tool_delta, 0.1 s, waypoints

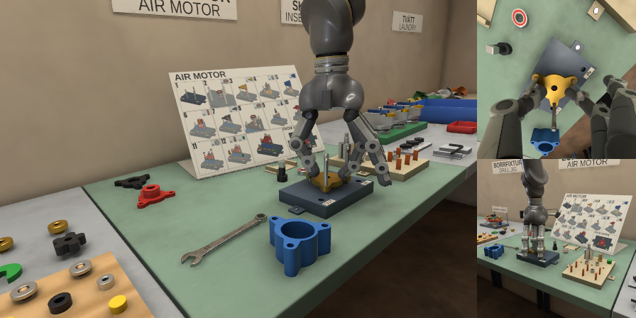R 164 186 532, 0 100 -2, 93 -1 -37, 33, tips 0 -30 176, 30 95 176, 0 26 178, -30 95 176. Base. Camera 250, -2 28 96, 100 7 0

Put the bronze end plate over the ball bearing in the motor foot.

R500500507500500500485t500525490i500500500m500464483r500500500 B500500500
